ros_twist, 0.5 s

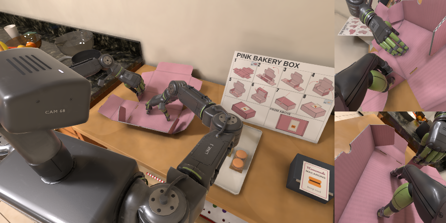R 530 56 15, 1 3 -100, 11 99 3, 96, tips 15 -12 122, 21 104 125, 7 107 125, -13 106 122, -28 104 102. L 601 199 65, 28 -6 -96, 1 100 -6, 0, tips 14 -41 122, 21 -54 124, 4 -54 124, -12 -53 121, -28 -54 110. Base. Camera -79 -308 714, 64 33 -69, 40 -92 -7

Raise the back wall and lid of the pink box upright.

right_twist: {linear: {x: -0.001, y: 0.000, z: 0.000}, angular: {x: 0.00, y: 0.00, z: 0.00}}
right_gripper: {position: 0.088}
right_thumb: {thumb_x: 0.000, thumb_y: 0.000, thumb_z: 0.000}
right_index: {index_x: 0.000, index_y: 0.000, index_z: 0.000}
right_middle: {middle_x: -0.004, middle_y: -0.002, middle_z: 0.000}
right_ring: {ring_x: 0.000, ring_y: 0.000, ring_z: 0.000}
right_little: {little_x: 0.000, little_y: 0.000, little_z: 0.000}
left_twist: {linear: {x: -0.058, y: -0.002, z: -0.029}, angular: {x: 0.06, y: -0.25, z: -0.05}}
left_gripper: {position: 0.000}
left_thumb: {thumb_x: 0.004, thumb_y: -0.005, thumb_z: -0.002}
left_index: {index_x: -0.001, index_y: 0.002, index_z: -0.001}
left_middle: {middle_x: -0.001, middle_y: 0.002, middle_z: -0.001}
left_ring: {ring_x: 0.000, ring_y: 0.000, ring_z: 0.000}
left_little: {little_x: -0.001, little_y: 0.005, little_z: -0.002}
cmd_vel: {linear: {x: 0.000, y: 0.000}, angular: {z: 0.000}}
